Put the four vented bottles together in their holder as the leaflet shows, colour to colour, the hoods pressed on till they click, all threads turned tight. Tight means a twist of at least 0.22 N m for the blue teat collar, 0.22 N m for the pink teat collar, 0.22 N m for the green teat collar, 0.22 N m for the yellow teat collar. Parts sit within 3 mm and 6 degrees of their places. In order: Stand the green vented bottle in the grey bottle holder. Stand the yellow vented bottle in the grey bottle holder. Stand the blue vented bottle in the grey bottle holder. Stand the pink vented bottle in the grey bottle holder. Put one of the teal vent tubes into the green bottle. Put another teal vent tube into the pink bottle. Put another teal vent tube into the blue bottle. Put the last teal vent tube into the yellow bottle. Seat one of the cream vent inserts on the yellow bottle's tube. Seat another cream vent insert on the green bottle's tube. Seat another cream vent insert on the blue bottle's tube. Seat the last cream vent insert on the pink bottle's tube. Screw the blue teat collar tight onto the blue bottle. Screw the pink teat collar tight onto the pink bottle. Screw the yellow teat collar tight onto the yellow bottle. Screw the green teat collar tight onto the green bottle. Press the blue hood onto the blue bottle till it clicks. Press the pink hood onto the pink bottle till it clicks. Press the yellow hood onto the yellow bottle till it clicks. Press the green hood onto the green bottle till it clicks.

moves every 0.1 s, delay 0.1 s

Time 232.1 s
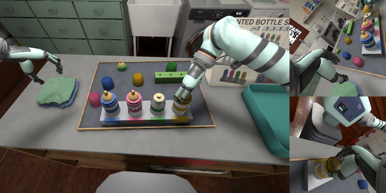C554 R532588313497600499428497431042t510513604i519566605m503569605e603557285 L422569320500600500437500422046t512490605i518432605m503431605e369519239 E503545

R501506498500543499500
R502506499500552499500
R501506499500554500500e527502471
R501506500500555500500e523496474
R501506500500555500500e516489481
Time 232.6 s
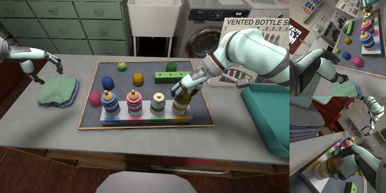C554 R532588313498600501400498497042t509513604i519566605m503569605e614557275 L422569320501600500437501422046t512490605i518432605m503431605e369519241 E503545

R501506500500555499500e509488491
R501506500499554499500e498492504
R501506500499554500500
R502505500500551500500
R502501500500532500500
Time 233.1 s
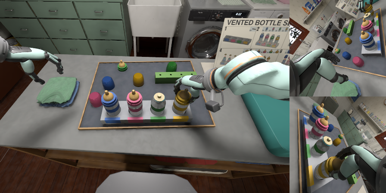C554 R531588314499600502446497584042t509513604i519566605m503569605e617551274 L422569321500600500437501422046t512490605i518432605m503431605e369519241 E503545

R502497499500508499500
R502497498499479499500
R502497497499457500500
R502497497500448500500
R502498499501446501500
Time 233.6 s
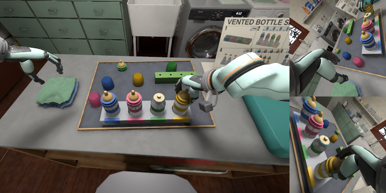C554 R531588313500600501441499581042t510513604i519567605m503569605e617550272 L422569320500600500437500422046t512490605i518432605m503431605e369519239 E503545

R502498500500445501500
R501498500500446500500e487516515
R501498500500446500500
R501499500500449500500
R500502499500468500500
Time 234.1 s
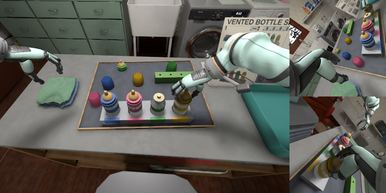C554 R532588313498600501400498491042t510513604i519566605m503569605e614557275 L422569320500600500437500422046t512490605i518432605m503431605e369519240 E503545

R499507499
R499510501
R498513503499504499500
R498514504499523499500
R499514503499543499500
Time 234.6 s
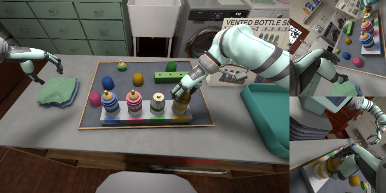C553 R531589314497600501406497466042t510512604i519565605m503568605e609559281 L422569321500600501437501422046t512490605i518432605m503431605e369519241 E503545

R499514503499553500500
R499514503500555500500e516496482
R500514502500554500500e507498491
R500514502499554500500
R501514504499555500500
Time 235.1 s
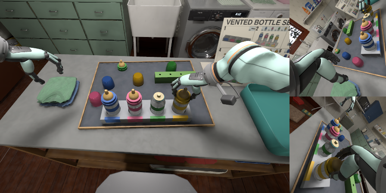C553 R530588315499600503417497555042t507511604i520564605m504567605e617554273 L422569321500600501437501422046t512490605i518432605m503431605e369520242 E503545

R502513504499552500500
R502513504499533500500
hold
hold
hold
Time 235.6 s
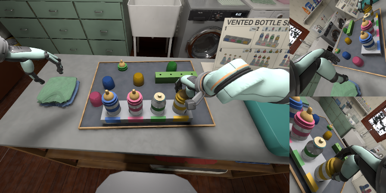C553 R530589315499600504471496596041t501512602i520563605m504568605e612550280 L422569321501600501437501422046t512490605i518432605m503431605e370520242 E503545

R504506500t511534492i497480495m500487498 L507502511499501501500t500503500i500496500m500497500
R505501498t504512499i499493499m500496499 L513505520499503501500t500509500i500491500m500491500
R503500499t498499500i500499500m501500500 L519509528500504500500
Rt497499499i500501500m500501500 L522511532501504500500e503538545
Rt497499499i500502500m500502500 L525513535501504500500e512535550
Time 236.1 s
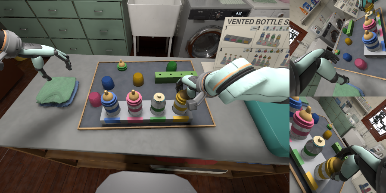C554 R531588314500600503471497596043t503510603i520564605m504568605e612549278 L426571328500600499434500424060t512497605i518425605m503424606e368530252 E503545

R502499498t498499499i500503500m500503500 L528515539501504500500
R502495499t501495500i500506500m500506500 L529516541501504500500
R502489499500498500500t507489501i499513500m500512500 L529516542501504501500
R506482500500496500500t509492501i498511500m499509500 L528517541501503501500
R513476501499495500500t508496501i498505500m499504500 L528518541501503500500
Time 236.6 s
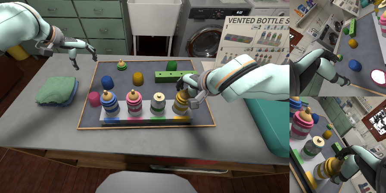C554 R531586313500600503470497595056t503505603i520571605m504575605e612547277 L441580349500600499429499430064t512499605i518423605m503422605e378547278 E503545

R524474504499494500500t506501501i498500500m499498500 L528519540502504500500
R534476507499494500500 L528519540502504500500
R542479509499495500500 L527520541502503501500
R547481510500495500500 L526520540502503501500
R549483510500494500500 L522519534502504500500
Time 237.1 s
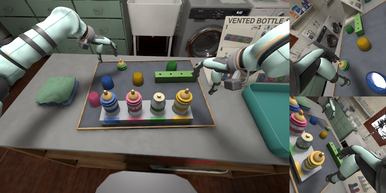C554 R546573316500600501460499592063t512501604i518577605m503578605e622539262 L456591373500600498424499435064t512499605i518423605m503422605e401557297 E503545

R548486510499494500500 L517517526501504500500
R542491509500494500500 L510513517502503501500
R534495507500495499500 L505510509502502501500
R523499504500496499500 L501506503
R514502502500496499500 L499501500
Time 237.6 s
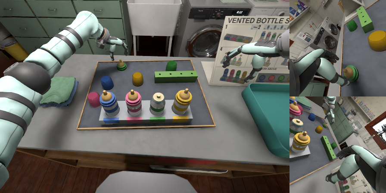C554 R570567322500600500451499587063t512502604i518577605m503577605e628533245 L464600386499600499420499441064t512499605i518423605m503422605e420559305 E503545

R506501501
hold
hold
hold
hold
R498499498
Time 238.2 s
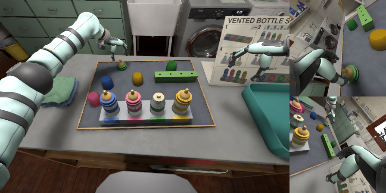C554 R574568323500600500448500585063t512502604i518577605m503577605e628533243 L464600386499600500420499441064t512499605i518423605m503422605e421559305 E503545

R497499498 L498499498
hold
hold
hold
L499511498500500499500
L499524498
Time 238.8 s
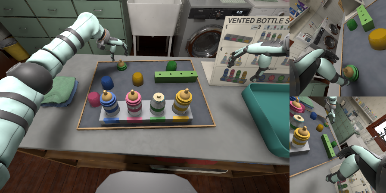C554 R573568323500600500448500585063t512502604i518577605m503577605e628533243 L464600386499600500420499440064t512499605i518423605m503422605e421559305 E503545

L499528499
L500524499
L500516498501500500500
L499508498
L499502498
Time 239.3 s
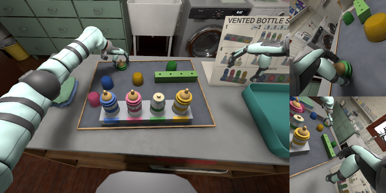C554 R573568323500600500448500585063t512502604i518577605m503577605e628533243 L464614386500600500420500441064t512499605i518423605m503422605e423565304 E503545

hold
hold
Lt500496500i500506500m500505500
Lt500491500i500511500m500511500
Lt500490500i500512500m500512500
Lt500490500i500511500m500512500
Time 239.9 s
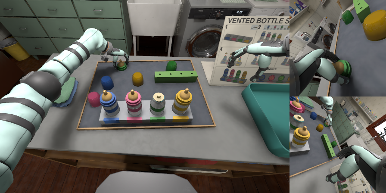C554 R573568323500600500448500585063t512502604i518577605m503577605e628533243 L464615386500600500420500441052t512494605i518430605m503429605e424566304 E503545

Lt500500499i500505500m500505500
Lt500498500i500501500m500500499
Lt501490499i500504499m500500499
Lt501483499i500508499m500502499
L499497498t501483498m500504499
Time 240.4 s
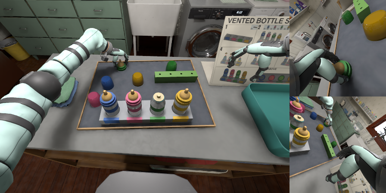C554 R573568323500600500448500585063t512502604i518577605m503577605e628533244 L464614386500600500420500441046t513492605i518434605m503433605e424566304 E503545

L499494498t501482498i500512498m500507499
L501487496500501500500i499513498m500508499
L504480492500502500500
L508475485500502500500m501508499e487491497
L512471476500502500500
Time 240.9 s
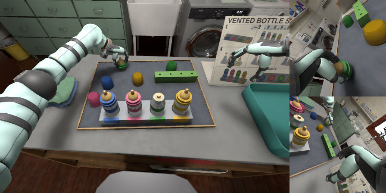C554 R573568323500600500448500585063t512502604i518577605m503577605e628533243 L465609384500600500418500442044t513491605i518435605m503434605e421565304 E503545

L517470468500503499500
L521471462499503499500
L523471459499503500500
L525473457
L525474457499502499500
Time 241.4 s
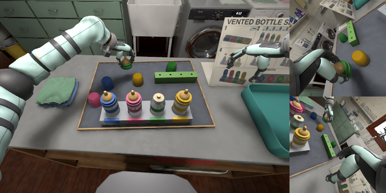C554 R574569323500600500448500585063t512502604i518577605m503577605e629534244 L476594366500600501416500446044t513491605i518435605m503434606e408560301 E503545

L525476457499503499500
L526477455499503500500
L526478455499503500500
L527480455
L527480455499502499500
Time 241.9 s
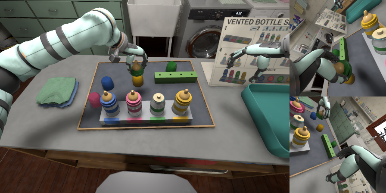C554 R573569323500600500448500585063t512502604i518577605m503577605e628534244 L491582342500600501414500449044t513491605i518435605m503434606e405553300 E503545

L527482454499503499500
L527485453499503500500
L525490457499503500500
L521496464499503500500
L515502474
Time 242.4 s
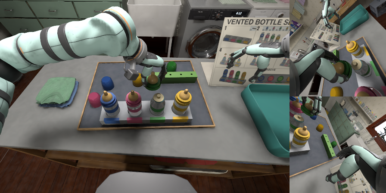C554 R573569323500600500448500585063t512502604i518577605m503577605e628534244 L505575318500600500412500453044t513491605i518435605m503434606e411545304 E503545

L508507484500502499500
L503506492500502499500
hold
L499499498
hold
hold
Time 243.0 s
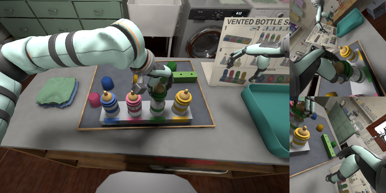C554 R573569323500600500448500585063t512502604i518577605m503577605e628534244 L509578312500600500410500455044t513491605i518435605m503434606e415546305 E503545

L498503498505500494500
L496508496510500487500
L494508496510500485500
L494507496508500486500
L496507498504500492500
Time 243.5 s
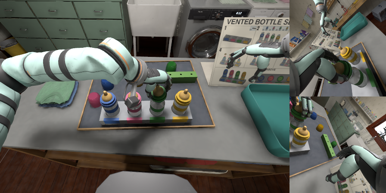C554 R573569323500600500448500585063t512502604i518577605m503577605e628534244 L508581312515598511412518456044t513491605i518435605m503434606e408555302 E503545

L499507499
L500505499
L500504499
L501502500
L502500500
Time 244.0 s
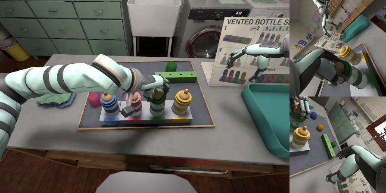C554 R573569323500600500448500585063t512502604i518577605m503577605e628534244 L508584312522597514413526457044t513491605i518435605m504434606e405562299 E503545

L502500500499500503500
L503500501497500507500
L504499501495500510500
L503499501495500511500
L501500500496499510500
